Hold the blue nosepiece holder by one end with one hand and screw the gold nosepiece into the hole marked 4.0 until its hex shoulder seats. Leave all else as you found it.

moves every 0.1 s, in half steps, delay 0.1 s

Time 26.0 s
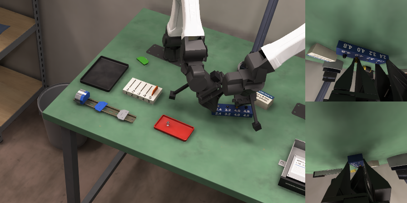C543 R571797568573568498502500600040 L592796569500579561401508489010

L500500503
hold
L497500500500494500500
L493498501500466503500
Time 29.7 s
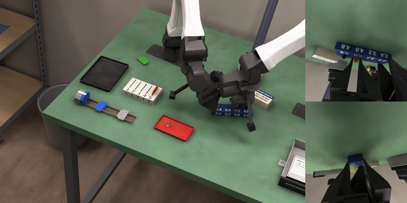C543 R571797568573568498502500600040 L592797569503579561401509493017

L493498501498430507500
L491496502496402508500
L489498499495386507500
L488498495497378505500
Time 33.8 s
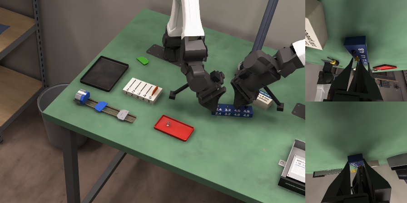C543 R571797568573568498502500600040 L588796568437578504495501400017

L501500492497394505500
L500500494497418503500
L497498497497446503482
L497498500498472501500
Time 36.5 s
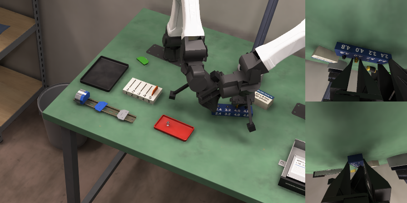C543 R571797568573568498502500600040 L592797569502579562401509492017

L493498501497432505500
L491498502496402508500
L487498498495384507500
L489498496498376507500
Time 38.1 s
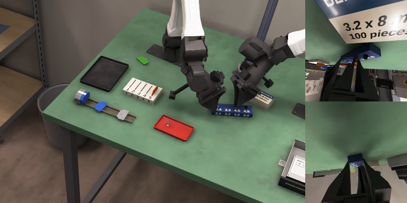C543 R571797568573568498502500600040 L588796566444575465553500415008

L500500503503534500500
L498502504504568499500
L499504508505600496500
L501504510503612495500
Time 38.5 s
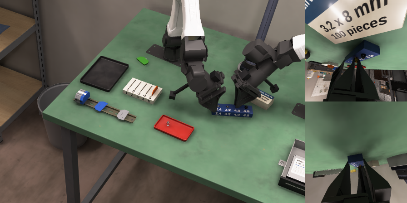C543 R571797568573568498502500600040 L588797567437578496508501400008

L503504510503620495500
L505504509505620496500
L508502506505622493500
L510502505505622493500
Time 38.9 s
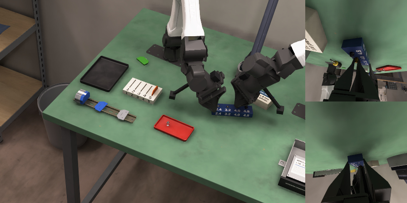C543 R571797568573568498502500600040 L590797568458580543432504427008

L511500504508616494500
L510498502506606495500
L508498504505584496500
L506500500502558496510
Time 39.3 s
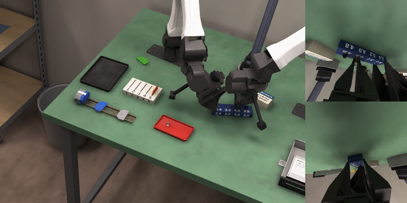C543 R571797568573568498502500600040 L591797569494579561402507481008

L503500500502530496509
hold
L498502501500502500500
L497502500498494501500
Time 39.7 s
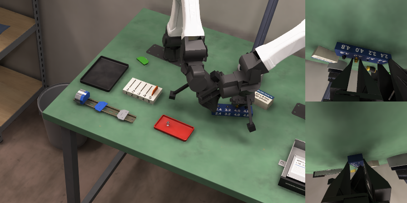C543 R571797568573568498502500600040 L592797569502579561401509493017

L496500501500466503500
L496500501498432504500
L493500501495402507500
L489498499495386507500
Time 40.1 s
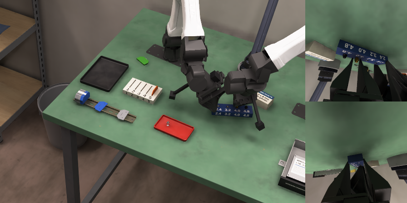C543 R571797568573568498502500600040 L590797569471580553416505446017

L486498496496376508500
L489498496496374508500
L493498495496376508500
L498496491498376507500
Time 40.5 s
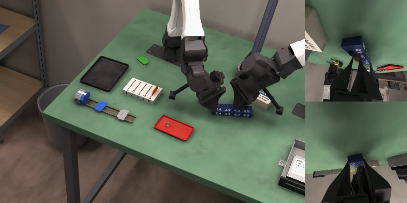C543 R571797568573568498502500600040 L588796568440578516475501403017

L499498490498386507500
L499498490497398505500
L500500494497420503500
L497498497497446503482
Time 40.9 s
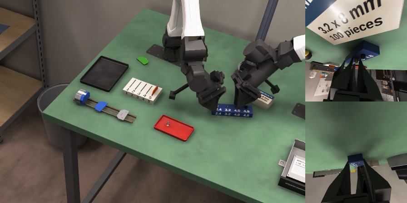C543 R571797568573568498502500600040 L588796567441576472544500410017

L499500498498472501500
hold
hold
hold
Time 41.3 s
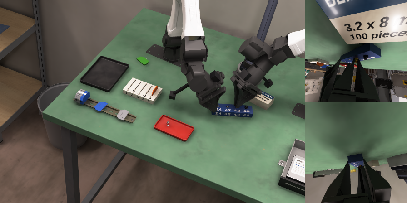C543 R571797568573568498502500600040 L588796566444575464554500416008

hold
L500502503502532499500
L501504504505568496500
L502504509505600496500
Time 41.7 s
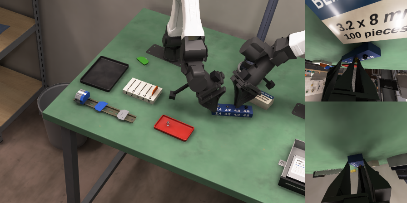C543 R571797568573568498502500600040 L588796566439576477536500407008

L503504510503614495500
L503504510503622495500
L508504509505622493500
L509504508505624493500
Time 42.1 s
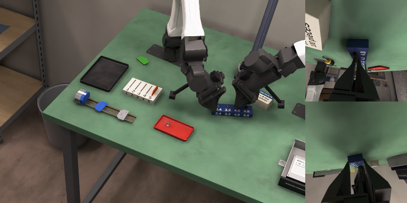C543 R571797568573568498502500600040 L589797568445579527458502409008

L510502505505622493500
L511500504505616493500
L510498502505604493500
L508498501505582496500
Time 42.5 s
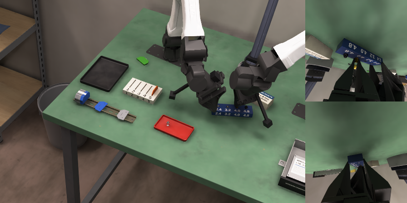C543 R571797568573568498502500600040 L591797569485580559406507467008

L507500502503558497510
L503500503502532499509
L500502500500512497500
hold
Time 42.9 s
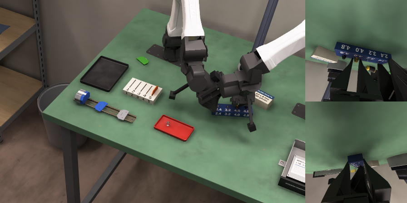C543 R571797568573568498502500600040 L592797569502579562401508493017

L499502498500496500500
L496500501497466503500
L494500502497432505500
L493500498495400507500
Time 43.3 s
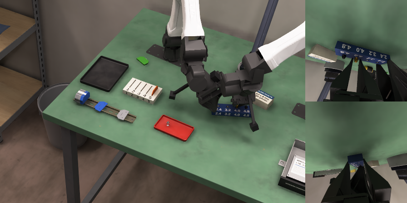C543 R571797568573568498502500600040 L591797569488579560404507471017

L489500499495384507500
L489498496498378507500
L490496495499378508500
L495496494498376507500
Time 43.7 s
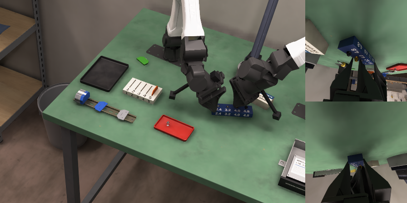C543 R571797568573568498502500600040 L589796568442578524465502406017

L496498493498380507500
L498500491497386505500
L501500492495396504500
L500498494497420503500
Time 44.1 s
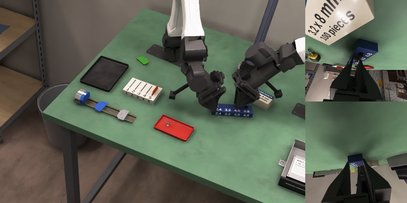C543 R571797568573568498502500600040 L588796567440576476538500407017

L497498497497446503482
L499500498498470501500
hold
hold
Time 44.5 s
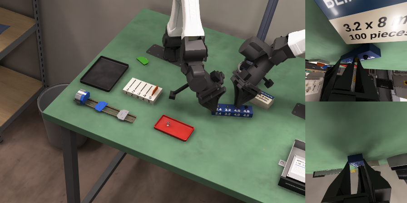C543 R571797568573568498502500600040 L588796566444575464554500416008

hold
hold
L498502504502534499500
L500504506503568497500
L501504510506598498500
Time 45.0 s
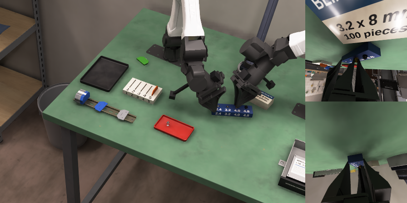C543 R571797568573568498502500600040 L588796566439576477536500407008

L501506510505612496500
L503506510503620495500
L505506509505624493500
L506504508505626493500
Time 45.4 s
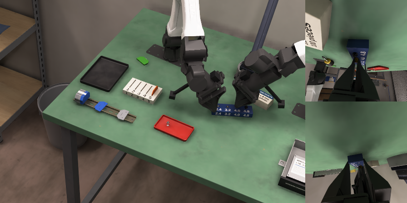C543 R571797568573568498502500600040 L589797568445579527459503409008

L510502505505622493500
L511500504506614495500
L510500502506606495500
L510500502505582496500
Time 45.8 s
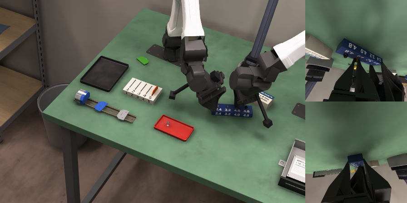C543 R571797568573568498502500600040 L591797569485579559406507467008

L507500502502558496510
L504500502500532497509
hold
L500502500500504500500
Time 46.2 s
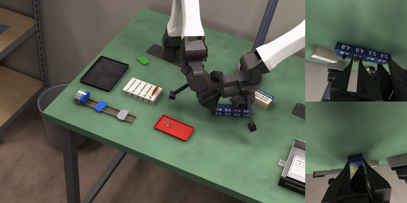C543 R571797568573568498502500600040 L592797569502579561401509493017

L497502500500496500500
L496502501500466503500
L493500501498432504500
L490500501495404507500
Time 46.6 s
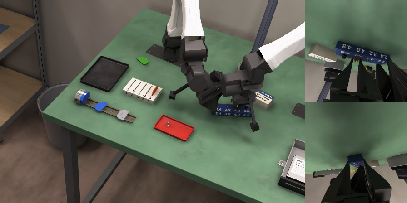C543 R571797568573568498502500600040 L591797569488579560405507471017

L487500498495386507500
L489498496496378508500
L490498495498374507500
L493496495498378507500
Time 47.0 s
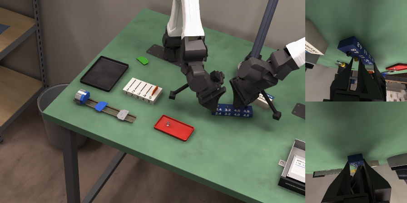C543 R571797568573568498502500600040 L589797568445579529456502410017

L495498494498380507500
L496498493497386505500
L501500492497398505500
L501500492497420503500
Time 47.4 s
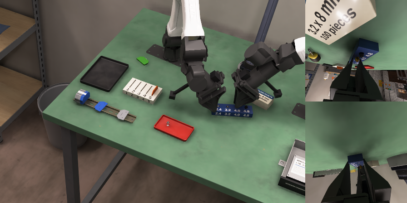C543 R571797568573568498502500600040 L588796567439576480532501405017

L499498496497446503482
L499500498498470501500
hold
hold
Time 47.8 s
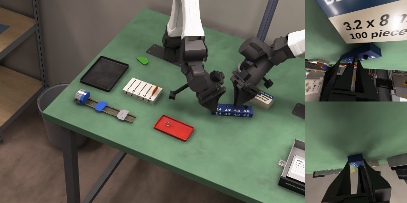C543 R571797568573568498502500600040 L588796566444575464554501416008

hold
hold
L501504504502532499500
L502504506503568497500
L503506510505598496500
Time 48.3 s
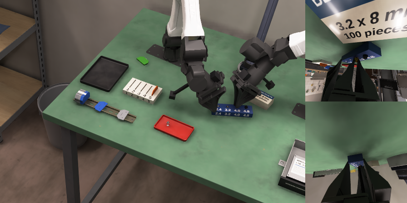C543 R571797568573568498502500600040 L588796567438576482529501404008

L503506510503614495500
L506506510502622493500
L508506509504622492500
L511504507504622492500
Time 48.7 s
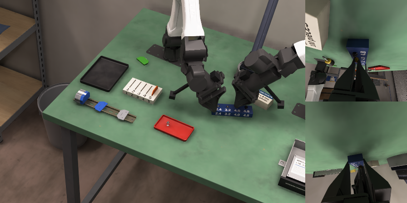C543 R571797568573568498502500600040 L589797568445579527458502409008

L512504505505622493500
L513502502505616493500
L511500501505606493500
L508500501503584495500
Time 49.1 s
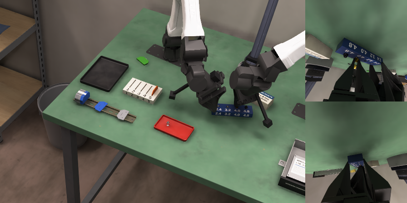C543 R571797568573568498502500600040 L591797569485579559406507467008

L507502502502558496510
L504502499500530497509
L499504498500512500500
hold
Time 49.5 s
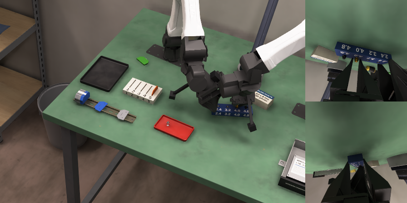C543 R571797568573568498502500600040 L592797569502579562401509493018

L498504501500496500500
L496502501498468501500
L494500502497432505500
L491502502495402507500
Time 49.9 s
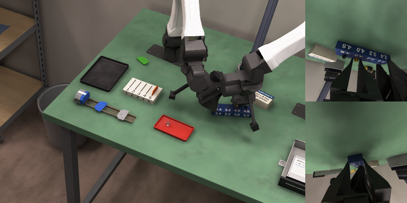C543 R571797568573568498502500600040 L591797569488579560405507471017

L489502496495384507500
L488500495496380508500
L490498495496378508500
L495496494498378507500
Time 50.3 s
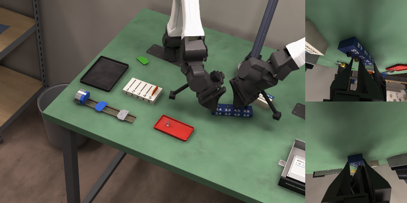C543 R571797568573568498502500600040 L588797568442578523465502406017

L496496493498378507500
L498500491498386507500
L499502490497396505500
L501500492497422503500
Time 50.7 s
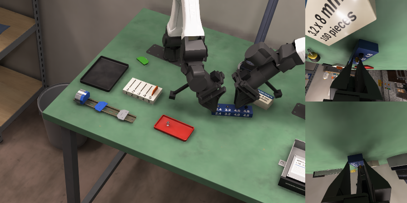C543 R571797568573568498502500600040 L588796567439576476538501408017

L500500494497446500482
L502502499497470500500
hold
hold
